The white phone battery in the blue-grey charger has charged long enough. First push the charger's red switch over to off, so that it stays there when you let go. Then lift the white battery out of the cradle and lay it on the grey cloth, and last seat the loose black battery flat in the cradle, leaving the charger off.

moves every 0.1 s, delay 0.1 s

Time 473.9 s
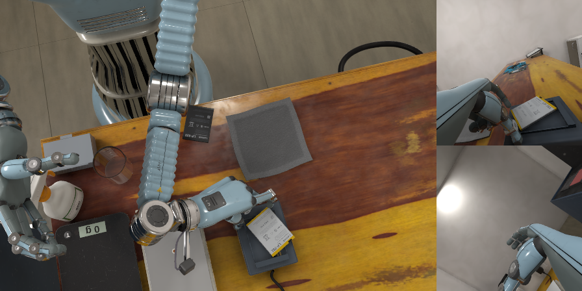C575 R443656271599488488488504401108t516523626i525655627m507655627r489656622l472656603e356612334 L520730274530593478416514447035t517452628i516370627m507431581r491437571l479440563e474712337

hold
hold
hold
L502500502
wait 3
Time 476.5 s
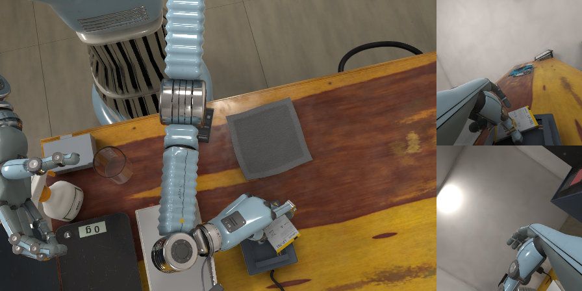C575 R444656271599488488488504401108t516523626i525655627m507655627r489656622l472656603e356611334 L531729267537591483424519437035t517452628i516370627m507431581r491437571l479440563e484697326

hold
hold
L500499500497501503500
L501499500495502506500
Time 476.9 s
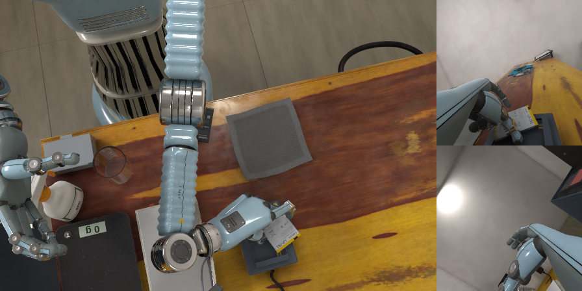C575 R444656270599488488488504401108t516523626i525655627m507655627r489656622l472656603e356611334 L531729267535592481424516437035t517452628i516370627m507431581r491437571l479440563e483698326

L503499501494503508500
L504500501492504510500e509519511
L503503502493503509500e510516509
L502506502496501506500i500501500
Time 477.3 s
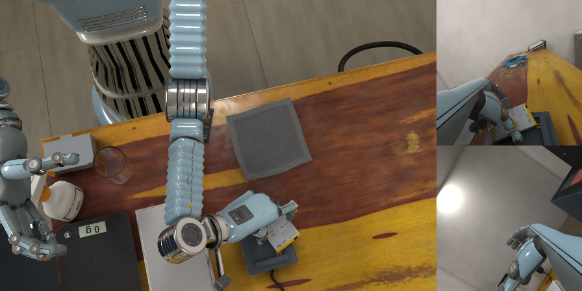C575 R444656271599488488488504401108t516523626i525655627m507655627r489656622l472656603e356612334 L531730267522593470420499441035t517452628i516370627m507431581r491437571l479440563e486706330

L501505500
L500501500499500500500
hold
hold
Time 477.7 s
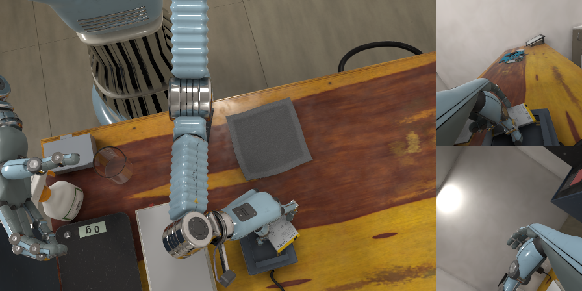C575 R444656271599488488488504401108t516523626i525655627m507655627r489656622l472656603e356612334 L531731267520593468420496441035t517452628i516370627m507431581r491437571l479440563e486707331

L500500500
Lt499495500i500505500
hold
Lt499495500i500505500
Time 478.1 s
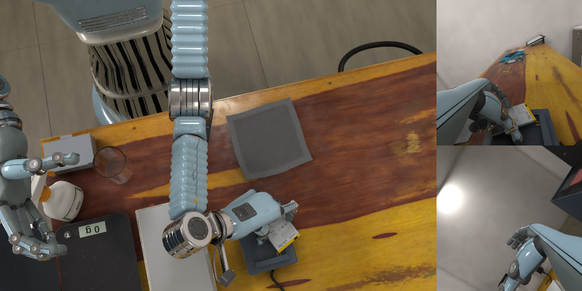C575 R444656271599488488488504401108t516523626i525655627m507655627r489656622l472656603e356612334 L531731267520593468420497441030t517449628i516374627m507431581r491437571l479440563e486707331

Lt499495500i500505500
Lt499499500i501500500
Lt500499500i501503500l501500499
Lt500497500i501506500m501501496r500500496l501500496
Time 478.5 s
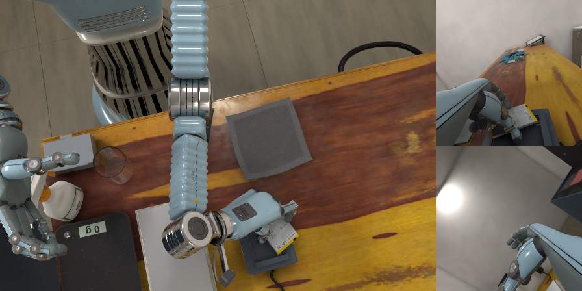C575 R444656271599488488488504401108t516523626i525655627m507655627r489656622l472656603e356612334 L531731267520593468420497441029t517448628i517374627m507431581r491437571l479440563e486707331

hold
Lt499496500m500501496r500500496l502500496
Li500506500m500501496r500500496l501500496
hold
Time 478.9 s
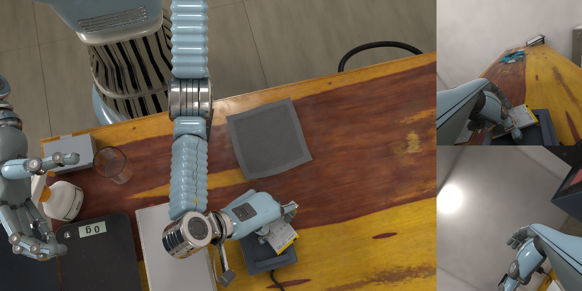C575 R444656271599488488488504401108t516523626i525655627m507655627r489656622l472656603e356612334 L531731267520593468420497441028t517447628i517375627m507431578r491437566l480439558e486707331

Lt499496500m501501496r499500496l500500497
Lm501501496r499500496l500500497
L500499504500502500500
L500498510500504500500m500501496r500500496l500500497
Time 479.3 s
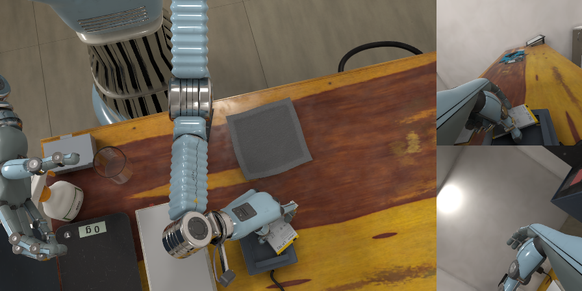C575 R444656270599488488488504401108t516523626i525655627m507655627r489656622l472656603e356612334 L531731267519593468419497442027t517447628i516375627m507431577r491438562l479439554e486708332

L500495521500507499500e496526522
L501490534499512497500r500499498l500499497e495538535
L501489545499515496500e500543545
L501492551499517496500m501501496r499498499l500499498e508542551
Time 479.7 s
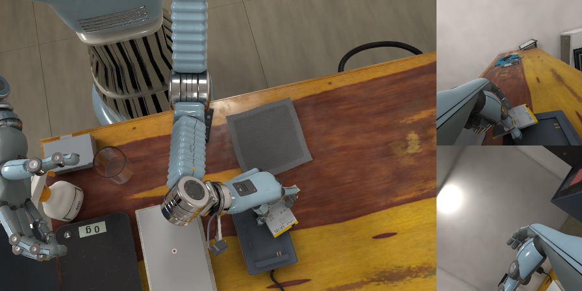C575 R444656270599488488488504401108t516523626i525655627m507655627r489656622l472656603e356611334 L531727281516592463410499456027t517447628i516375627m506432576r491437559l478438552e485723346

L501499552500518496500e511539557
L501508553500518496500e510534564
L501514553500517496500e510529572
L501518553500517496500e510523579
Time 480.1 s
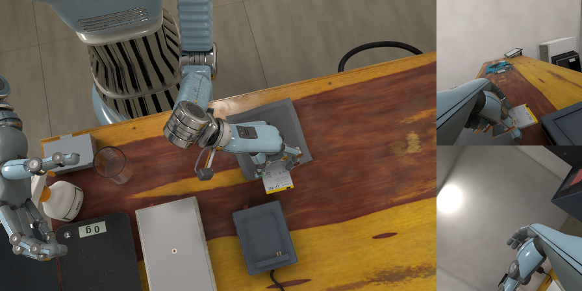C575 R444656271599488488488504401108t516523626i525655627m507655627r489656622l472656603e356611334 L531730304511590458401504483027t517447628i516375627m507432575r490436558l478438551e490739375

L501520547500515497500e508514578
L500520536499512498500e507505568
L500519522500507499500e505500549
L500516510500503500500
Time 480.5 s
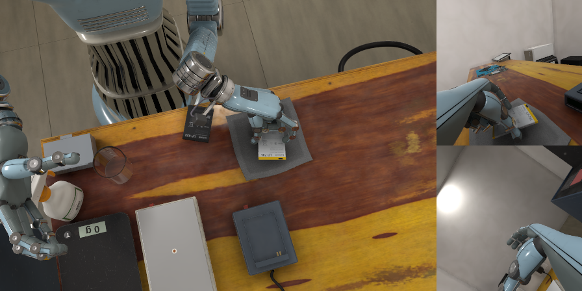C575 R444655271599488488488504401108t516523626i525655627m507655627r489656622l472656603e356612334 L531738321506590456400507502027t517447628i516375627m507432575r490436558l478438551e493742405

R500500500 L500511503
hold
hold
L500500500
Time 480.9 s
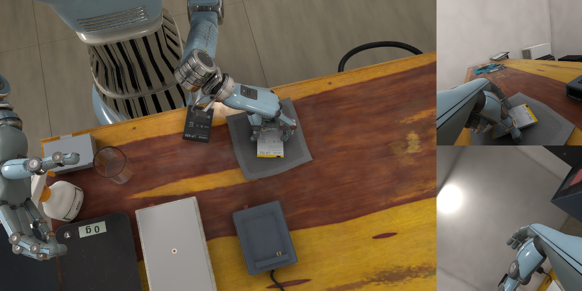C575 R444656271599488488488504401108t516523626i525655627m507655627r489656622l472656603e356611334 L531741321505589456400507503027t517447628i516375627m507432575r490436558l478438551e493742408

hold
Lt499497500i500505500l501500501
L500499500t499500500i500501500m501500500r500500505l501500502
Lt499505500i500495500m500500504r500501511l501501506
Lt499506500i500494500m500501505l502501510
Lt498506500i500493500m500500504r500499505
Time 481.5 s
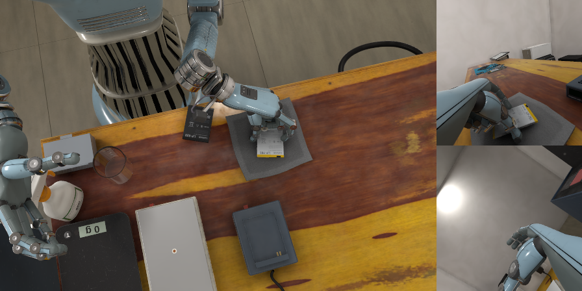C575 R444656271599488488488504401108t516523626i525655627m507655627r489656622l472656603e356611334 L531741321505589456400507503030t517449628i516373628m507432577r490437565l478439555e492742408

Li500497500r500500503l501500505
Lt498503500m501499502r500500503
Lr500500502l501500502
L500499500t498501499m500499502r500500502l501500501
L500498500
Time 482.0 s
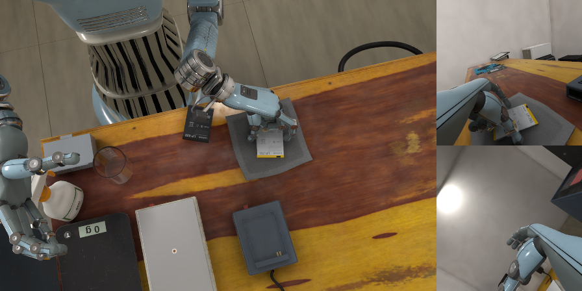C575 R444656271599488488488504401108t516523626i525655627m507655627r489656622l472656603e356611334 L531741321505589456400507503038t517454628i516369628m507432580r491437571l479439563e492742408

L500497500t498503499i500498500
L500495500t500502500
L500493500t500501500
L500494500
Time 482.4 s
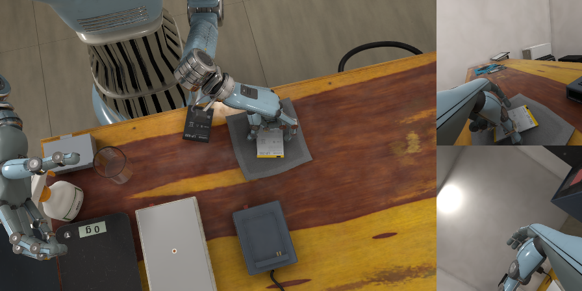C575 R444656271599488488488504401108t516523626i525655627m507655627r489656622l472656603e356611334 L531739321505589456400507503040t516456628i516367628m507431582r491437572l480439563e492742406

L500496500
hold
hold
hold
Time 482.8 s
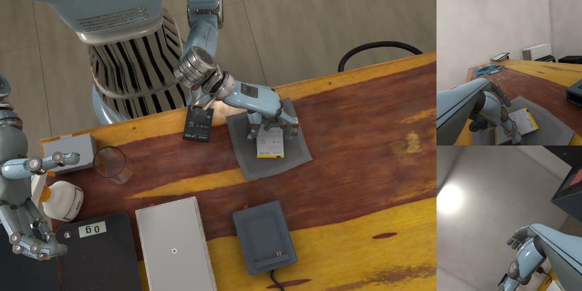C575 R444656271599488488488504401108t516523626i525655627m507655627r489656622l472656603e356611334 L531738321505590456400507503040t516455628i516367628m507431582r491437572l480439563e492742406

R500498501 L500498500
R500492501e502492503 L500492501e502494500
R499486501e505483504 L500486501e502487500
R500480502499500500500e506477505 L500481500e500481500
R500476501e505475506 L500477500e500479499
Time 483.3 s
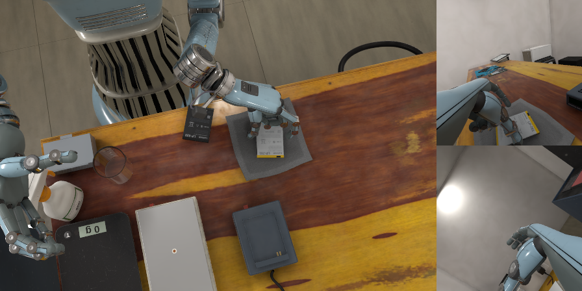C575 R444651271599488488488504401108t516523626i525655627m507655627r489656622l472656603e358605336 L531733321505589456400507503040t516455628i516367628m507431582r491437572l480439563e493737405

R500474500e502475508 L500474500e500479498
R499476501e500478506 L501475501500500499500e500479498
R500479500e499481504 L500478500e500480500
R500480500e499482502 L500481500500500500500e500480501
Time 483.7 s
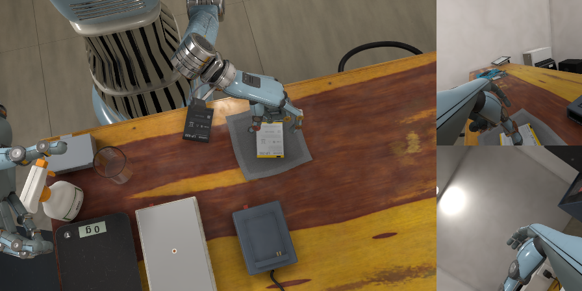C575 R444640271599488488488503401108t516523626i525655627m507655627r489656622l472656603e358595339 L531722321506589455400508503040t516455628i516367628m507431582r491437572l480439563e493728404

R500480500e499482502 L500481500e499480501
R500480500e499482502 L500480501e499480501
R500481500e499483502 L500481501e500480501
R500482500e499483502 L500482500e500480501
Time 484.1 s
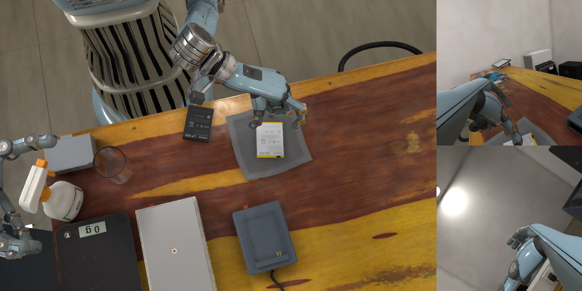C575 R444630271599488488488503401108t516523626i525655627m507655627r489656622l472656603e357587340 L531713321506589455400508503040t516455628i516367628m507431582r491437572l480439563e493719404

R500482500e499483502 L500481500e500480500
R500481500e499483501 L500481500e500480500
R500482500e499483501 L500482500e500480501
R500483500e499483500 L500483500e500480501
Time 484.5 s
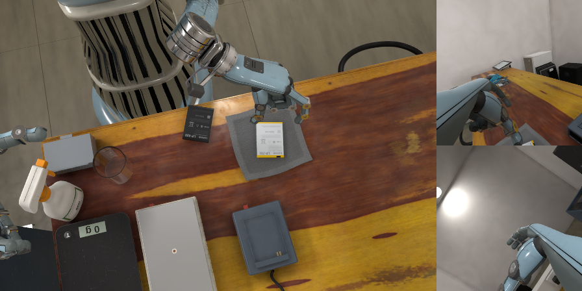C575 R444622271599488488488503401108t516523626i525655627m507655627r489656622l472656603e357579340 L531705321506589455400508502040t516455628i516367628m507431582r491437572l480439563e493710405

R500486500501500500500e501484499 L500486500e499480503
R500492499e502488497 L500491501e499484504
hold
L500500500501500500500
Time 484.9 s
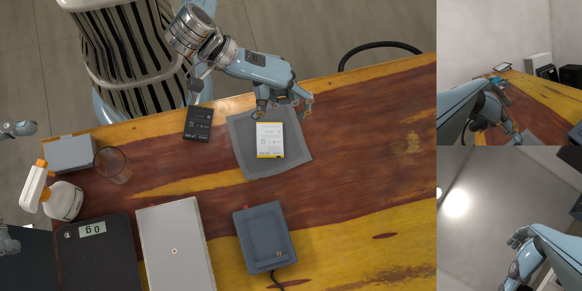C575 R444617271599488488488504401108t516523626i525655627m507655627r489656622l472656603e358574339 L531700321506589455400508502040t516455628i516367628m507431582r491437572l480439563e492703406

hold
hold
L496502501
L490507502500501500500
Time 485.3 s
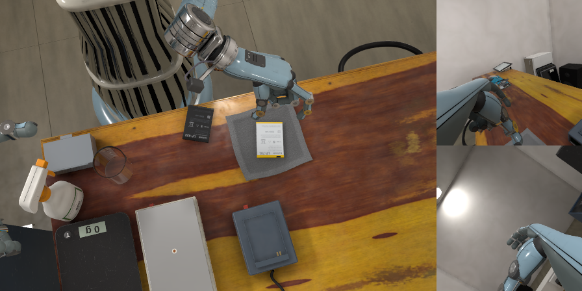C575 R444618271599488488488504401108t516523626i525655627m507655627r489656622l472656603e358575339 L531700321506590456400508502040t516455628i516367628m507431582r491437572l480439563e492704406

L482515504502502501500
L474521506503502501500
L467526508503503501500
L463528508503503501500e486499519
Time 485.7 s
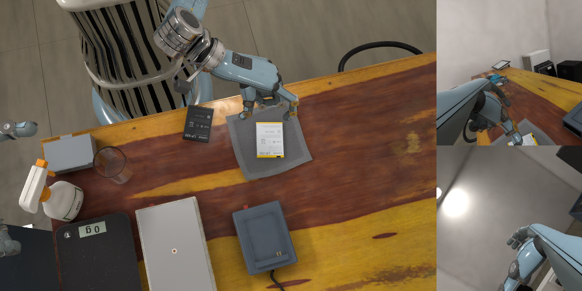C575 R444618271599488488488504401108t516523626i525655627m507655627r489656622l472656603e358575339 L521708323504591459400507505040t516455628i516367628m507431582r491437572l480439563e486704413

L462528509503503501500e487498517
L461528509504504501500e488498514
L460527508504504502500e500500507
L460526508504503502500e511500499
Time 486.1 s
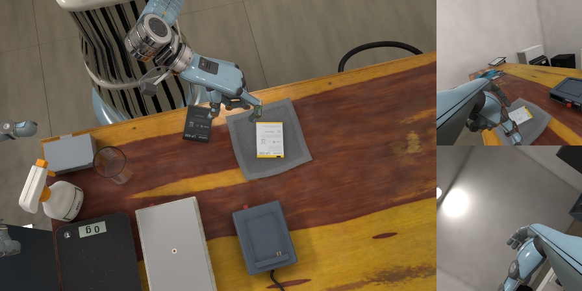C575 R444618271599488488488504401108t516523626i525655627m507655627r489656622l472656603e358574339 L503721327501593464401505511040t516455628i516367628m507431582r491437572l480439563e482703419

L466526508504503501500e506500499
L474524507504503501500e496500502
L484519504e495500503
L493514501
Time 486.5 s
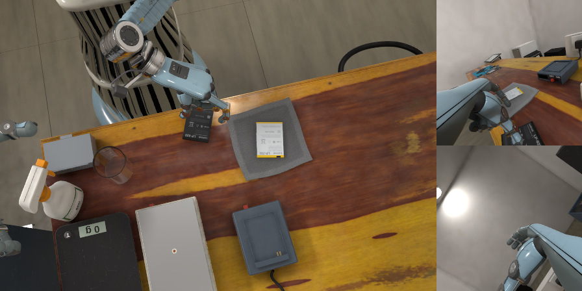C575 R444618271599488488488504401108t516523626i525655627m507655627r489656622l472656603e358574339 L490732330499595468401504515040t516455628i516367628m507431582r491437572l480439563e482703419

L499507500
hold
hold
hold
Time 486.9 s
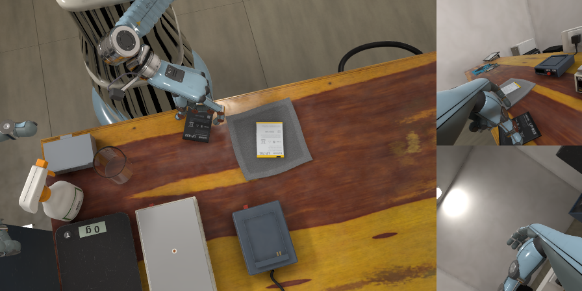C575 R444618271599488488488504401108t516523626i525655627m507655627r489656622l472656603e358574339 L489735330498595469401503515040t516455628i516367628m507431582r491437572l480439563e482703419

L500504500
L501509501
L501513501
L500516501
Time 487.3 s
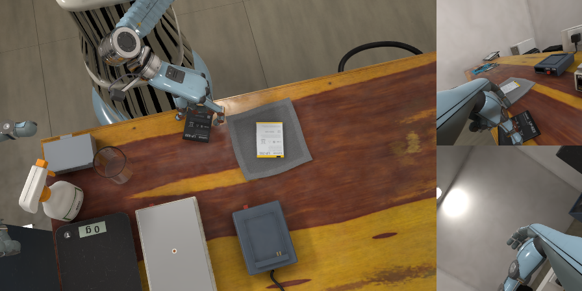C575 R444618271599488488488504401108t516523626i525655627m507655627r489656622l472656603e358574339 L489737331498595469401503515040t516455628i516367628m507431582r491437572l480439563e482703420

L500514501
L500509501
L500504500
L500501500
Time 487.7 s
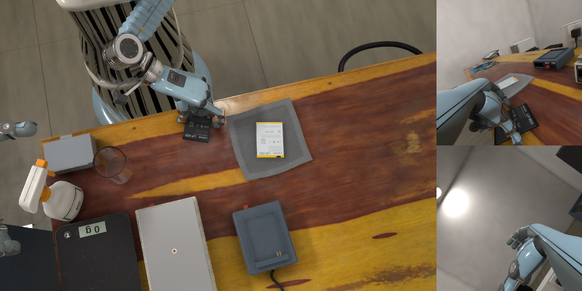C575 R444617271599488488488504401108t516523626i525655627m507655627r489656622l472656603e358574339 L489742331498595469401503515040t516455628i516367628m507431582r491437572l480439563e482703420

hold
Lt500494500i500506500
Lt500488500i500512500
Lt500488500i500512500
Lt500499500i500501500m500500499
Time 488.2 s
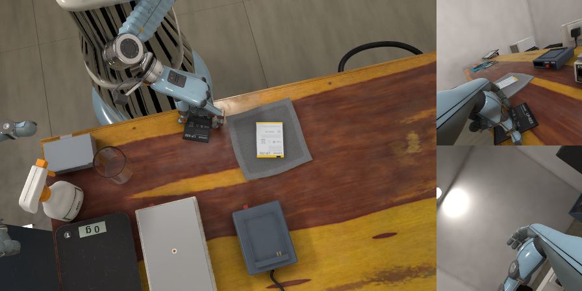C575 R444617271599488488488504401108t516523626i525655627m507655627r489656622l472656603e358574339 L489743331498595469401503515030t516449628i516374627m507431582r491437572l480439563e482703420

Lt500500501i501500500m501501496r500500497l500500497
Lr500501496l501500496
Lt499496500i500504500m501501496
Lm500501496r500500496l501500497
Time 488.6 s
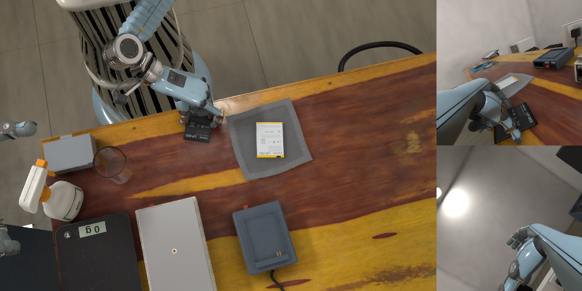C575 R444617271599488488488504401108t516523626i525655627m507655627r489656622l472656603e358574339 L489742331498595469401503515029t517448629i517375627m507431580r491438569l479439560e482703420

Lt499497499l500500497
Lm500501496r500500497l500500497
Lt499497500r499499497
L500502500500501501500i500503500m501501496
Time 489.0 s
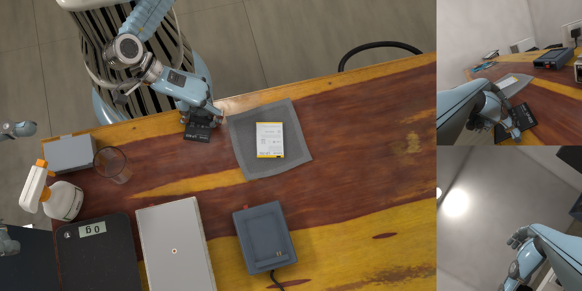C575 R444617271599488488488504401108t516523626i525655627m507655627r489656622l472656603e358574339 L489742331498595469401503515027t517447628i516376627m507431579r491438565l479439556e482703420

L500502502500504501500
L500502504500508500500
L500502505500512500500
L500502505500516501500e529495517
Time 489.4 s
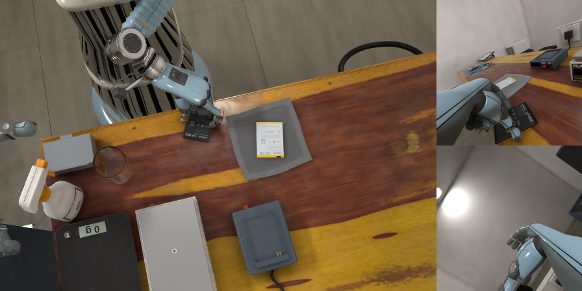C575 R444617271599488488488504401108t516523626i525655627m507655627r489656622l472656603e358574339 L489742332495595469404504526027t517447628i516376627m507431579r490437564l479439556e487702425

L500502504500518501500
L500502504500518501500
L500502504500519501500
L500502503500519501500
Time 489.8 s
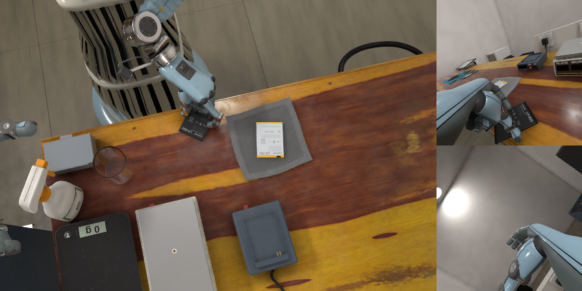C575 R444617271599488488488504401108t516523626i525655627m507655627r489656622l472656603e358574339 L488742334486595471414503552027t517447628i516376627m507431579r490437564l479439556e501699432

L500502503499518501500
L500502503499518501500e538485507
L499502504500519501500
L499502503500519501500
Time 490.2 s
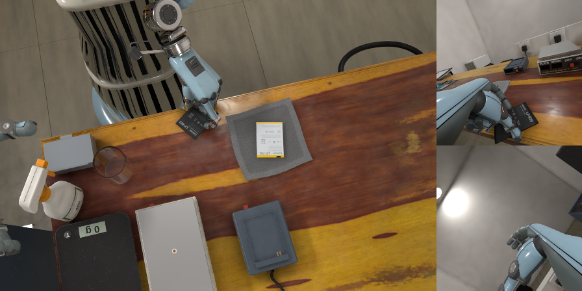C575 R444618271599488488488504401108t516523626i525655627m507655627r489656622l472656603e358575339 L488742335478594475432503573027t517447628i516376627m507431579r490437564l479439556e517692436

L500502503500518501500
L500502504500517501500
L498502506500512501500
L497502508501506500500
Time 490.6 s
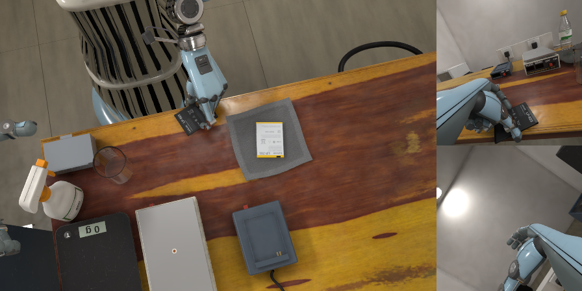C575 R444617271599488488488504401108t516523626i525655627m507655627r489656622l472656603e357575340 L487742337472594480450504587027t517447628i516376627m507431579r490437564l479439556e528685437

L498502506501503500500
Lm500501497l501500499
Lt499499500i500501500m500500499l501500500
Lt500501500i500499500m500501500l500500501
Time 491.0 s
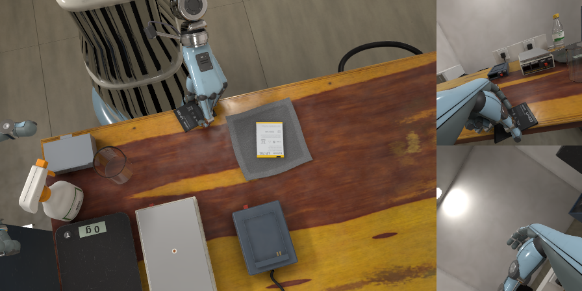C575 R444617271599488488488504401108t516523626i525655627m507655627r489656622l472656603e357575340 L487742338471594481452503588027t517447628i516376627m507431579r490437564l479439556e529684438

Lt500504500i500497500m501500500l500500501
L500501501t500506500i500495500m500500499
Li500492501m501500500r500500503l501500502
Lt499504500i500492501m500500501r500501504l501501504
Lr500502505l502501504
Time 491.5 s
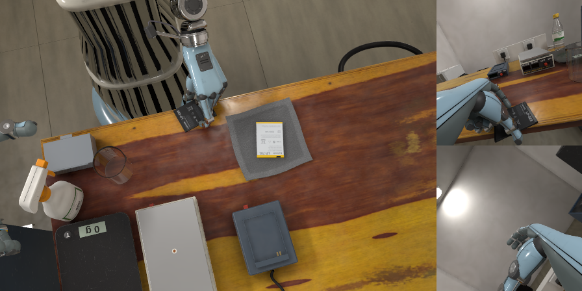C575 R444618271599488488488504401108t516523626i525655627m507655627r489656622l472656603e358575340 L487743338471594481452503588035t518452628i516369627m507431580r490437565l479439558e529684438

Li500499500r500501504l501500503
Lt499500500r500500503l501499502
L500499500i500501500r500499502l501499502
Li500501500r500499502
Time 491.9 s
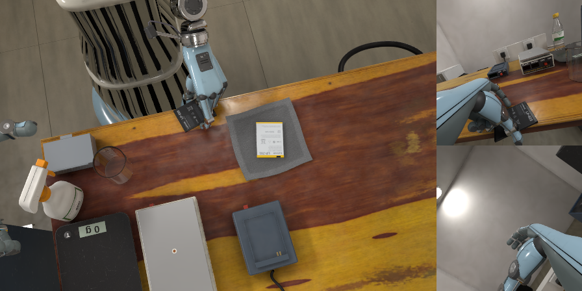C575 R444617271599488488488504401108t516523626i525655627m507655627r489656622l472656603e358575340 L487743338471594481452503588038t517453628i516367627m507431581r490438570l479440562e529684438

L500499500i500502500
hold
hold
L500500500497499499500
L499501500495498497500
